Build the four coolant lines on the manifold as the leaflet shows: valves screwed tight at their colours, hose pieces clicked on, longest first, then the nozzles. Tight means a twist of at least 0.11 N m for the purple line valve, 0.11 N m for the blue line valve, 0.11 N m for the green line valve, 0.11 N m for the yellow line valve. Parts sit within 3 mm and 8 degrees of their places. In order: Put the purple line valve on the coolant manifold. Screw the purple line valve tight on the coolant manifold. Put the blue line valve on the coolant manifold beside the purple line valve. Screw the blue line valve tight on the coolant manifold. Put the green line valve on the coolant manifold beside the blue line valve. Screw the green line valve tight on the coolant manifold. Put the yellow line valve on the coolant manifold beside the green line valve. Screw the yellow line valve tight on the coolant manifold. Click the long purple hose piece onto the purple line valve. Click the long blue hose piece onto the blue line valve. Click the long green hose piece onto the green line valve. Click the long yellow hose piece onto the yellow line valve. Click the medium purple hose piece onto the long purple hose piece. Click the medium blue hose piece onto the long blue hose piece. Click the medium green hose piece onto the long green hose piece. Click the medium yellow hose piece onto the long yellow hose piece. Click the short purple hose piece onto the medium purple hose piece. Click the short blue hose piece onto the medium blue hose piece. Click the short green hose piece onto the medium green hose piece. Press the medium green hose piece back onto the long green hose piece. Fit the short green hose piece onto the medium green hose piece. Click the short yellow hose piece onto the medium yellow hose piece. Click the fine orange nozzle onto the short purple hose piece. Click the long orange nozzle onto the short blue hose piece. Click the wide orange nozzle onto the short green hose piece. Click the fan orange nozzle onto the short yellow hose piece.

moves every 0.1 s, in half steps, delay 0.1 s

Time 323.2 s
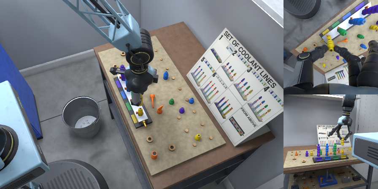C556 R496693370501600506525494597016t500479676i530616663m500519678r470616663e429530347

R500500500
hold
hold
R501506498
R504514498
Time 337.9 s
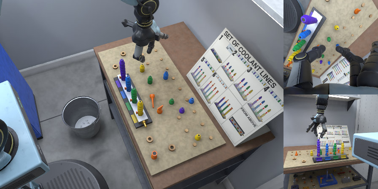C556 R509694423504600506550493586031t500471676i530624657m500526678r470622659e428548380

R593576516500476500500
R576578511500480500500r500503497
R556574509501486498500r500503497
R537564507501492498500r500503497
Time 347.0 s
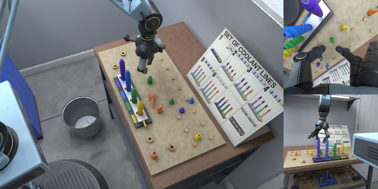C556 R505706418501600504541496591030t500472675i530621661m500526678r470624658e432549379

R516564509501502498500i500505496e530540527
R506546505e519528519
R502530501i500504497e511516508
R501516498i500501499e506506502
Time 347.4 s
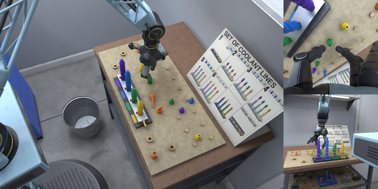C556 R508719420502600504542495591030t500472675i530625657m500526678r470625657e440559386

Re503500500
hold
Ri500502498
R498500499
R500506497
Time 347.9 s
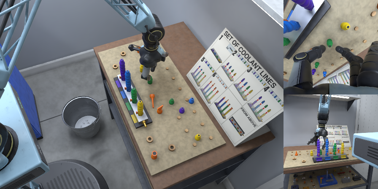C556 R508719420502600505542495591030t500472675i530623659m500526678r470625657e440560386

R501516496
R501530496
R500536497
R500530500
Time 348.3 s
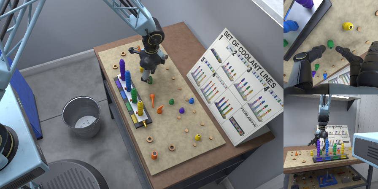C556 R508724419502600505542495591030t500472675i530623659m500526678r470625657e442561386

R500520500
hold
R500504500501500498500
R500500500
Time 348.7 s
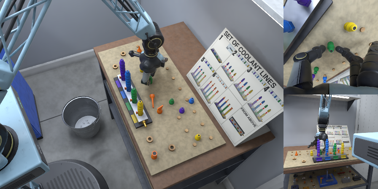C556 R508728419502600505542495591030t500472675i530623659m500526678r470625657e444564387

hold
Rt500501500i500502498m500499500
Rt500504500m500495500
Rt500508500m500492500
Rt500510500i500502498m500490500
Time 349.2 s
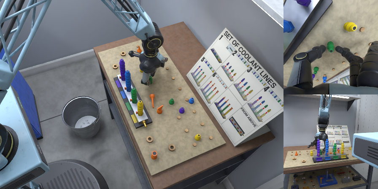C556 R508728419503600505542494591028t500473675i530623659m500524678r470625657e444564387

Rt500502500m500496499
Rt500511495i500499500m500481491r500496504
Rt500521490i500496503m500466482r500493506
Rt500527486i500494505m500460477r500493506
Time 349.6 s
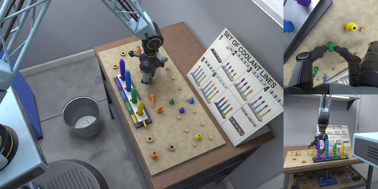C556 R508728419503600505542494591018t500477676i530621661m500519678r470624658e444564387

R500498500t500526487i500494504m500462478r500492506
R500488500t500526488i500496503m500461479r500492506
R500474497t500522491i500497502m500466483r500492506
R498454496t500518493i500496503m500471486r500492505
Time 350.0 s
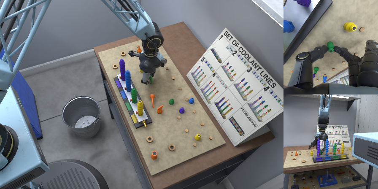C556 R508727419503600505542494591015t500479674i530612668m500518677r470614666e444564387

R496434492t500514495i500499500m500476490r500495503e466460482
R489416482t500511496i500502499m500481492r500499501e456446472
R481404469499502502500t500508498i500505497m500487496r500499500e449434458
R473400453499504502500t500504499i500508494m500493498r500502498e446428445
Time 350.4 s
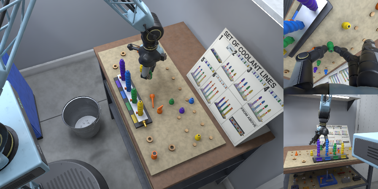C556 R507713417503600505542494591016t500479675i530608670m500518677r470608670e437555382

R468406439499506502500t500503499i500508494m500495498r500506496e443428438
R459416430499506502500i500504497m500494498r500508495e444432434
R459428425499506502500i500502498r500506496e447438431
R460442426499506502500i500503498r500503497e453448436
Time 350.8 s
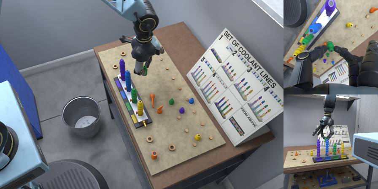C556 R500693405503600506545493589017t500478675i530617664m500519678r470613666e425539369

R463458433499506502500i500501499r500503498
R467474443
R473488453496504502500
R484500468r500503498
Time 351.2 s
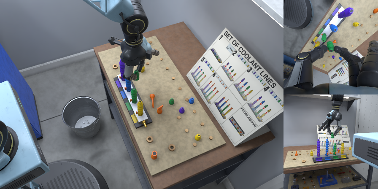C556 R492683390504600506548493587017t500478675i530617663m500519678r470618663e416529355

R490508483
hold
hold
R500500500
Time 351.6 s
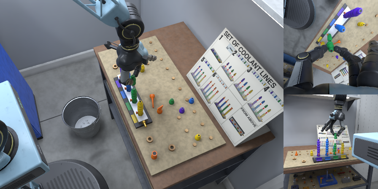C556 R489683386503600505550494587017t500478675i530617663m500519678r470618663e415528353

hold
hold
R501506498504500498500
R501516498507500498500
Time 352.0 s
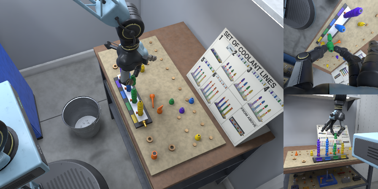C556 R489684386503600505550494587017t500478675i530617663m500519678r470618663e415528353

R502530497508500496500
R504538495506500495500
R501538498505500496500
R500532500
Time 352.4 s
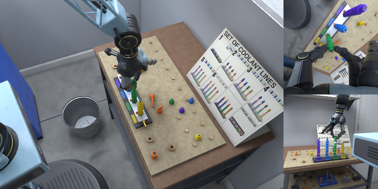C556 R490690385506599510549489586017t500478675i530617663m500519678r470618663e419529353

R501524498
R500518500
R500516500
R500516500t500504499
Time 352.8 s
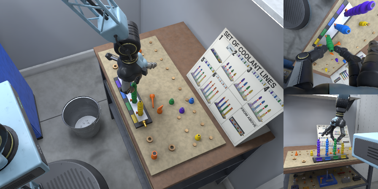C556 R490696385506599511549488586017t500478675i530617663m500519677r470618663e424531355

R500518500
R500522500
R500520500m500492498
R498514499t500505499i500499501m500490498r500501499
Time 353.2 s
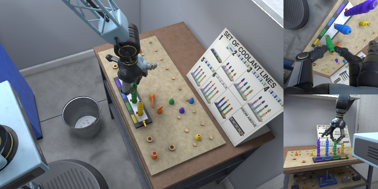C556 R490697385506599511549487586019t500478675i530617663m500521677r470618663e425532355

R500500500i500498501m500487496
R497488500t500507498m500487496r500501499
R499484502t500508497i500498502m500486495r500501499
R500480500t500509497i500498502m500485495
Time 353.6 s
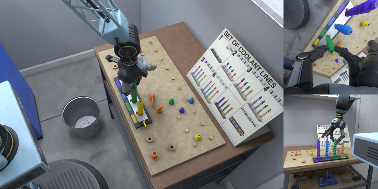C556 R490697385506599511549488586019t500477676i530615665m500520678r470616664e425532355

R500482500t500510496i500497502m500484494
Rt500511496i500501499r500502498
Rt500510497i500499500m500487495r500502498
Ri500498501m500485494
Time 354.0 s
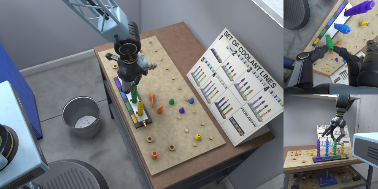C556 R490695385506599511549488586011t500481674i530614666m500515677r470614666e424531354

Rt500510497i500496503m500484493r500503497
R497498500t500511496i500497502m500482492r500504497
R497496500t500512496m500481492
Ri500498501m500479491r500504497
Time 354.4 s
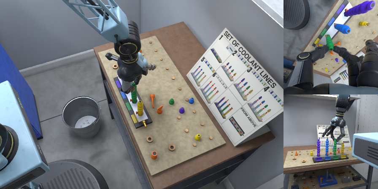C556 R490695385506599510549488586010t500482675i530610668m500516677r470612668e424531354

R499496502t500513495i500498501m500478490
hold
Rt500514494i500497502m500476488r500501499
Rt500511496i500498501m500481492
Rt500504499i500501500m500494498r500501499
R499498502t500499500m500501500
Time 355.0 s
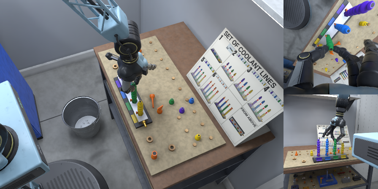C556 R490695385506599510549488586010t500482675i530606670m500515678r470610669e423531354

Rr500503498
R497496500t500499500
R497488500t500499500m500500499e487496501
R500478503t500497499m500502499
R504464515t500492500i500505496m500508500r500505496
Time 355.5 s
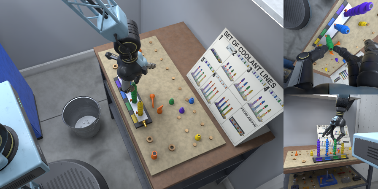C556 R490694385506599511549488586014t500480675i530608670m500518678r470612667e422530354

R505456531499502502500t500490500i500510492m500509500r500508494
R509464562t500494501i500512491r500509492
R515482591496502502500i500510492m500503500r500509493
R519506606496502502500i500507495r500508493
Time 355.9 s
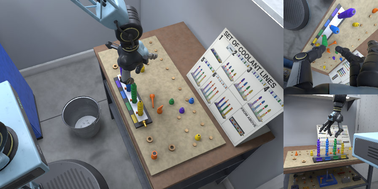C556 R491685393506599511550488586030t500471675i530617663m500525678r470617664e417529355

R518526610496504502500r500508493
R516542606i500502498r500505496e515558588
R515554601499502502500i500501499r500503497
R514564592499502502500
